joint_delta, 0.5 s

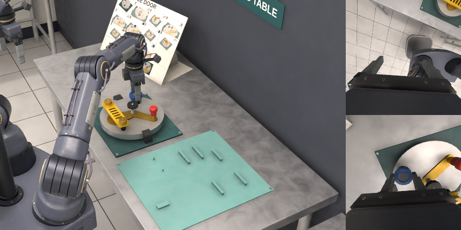R joints -42 74 -31 40 13 79 51, 582 106 74, 0 0 -100, -42 -91 0, 48. L joints -30 -28 -13 107 -26 105 13, 218 312 309, 0 0 -100, 0 -100 0, 110. Torso joints 510. Base. Camera -436 -1137 1172, 56 57 -60, 72 -70 1

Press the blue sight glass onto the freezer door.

R499501494507505494496491 L500500500499500500500500 B500500500
